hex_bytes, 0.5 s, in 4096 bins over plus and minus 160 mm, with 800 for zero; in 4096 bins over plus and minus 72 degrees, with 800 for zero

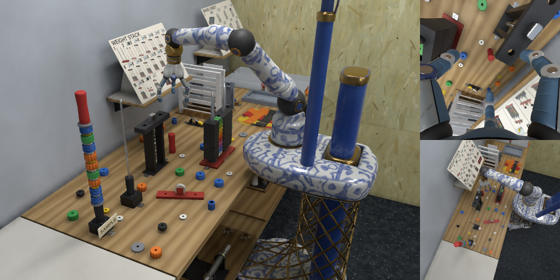R -157 636 1621, -6 100 1, -90 -6 43, 110, tips 0 -63 147, 54 31 147, -54 31 147. Base. Camera 955, 0 46 89, 100 0 0

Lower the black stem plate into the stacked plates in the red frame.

BCEA788F47EE7F980F39C800800800800800800800800800800800800
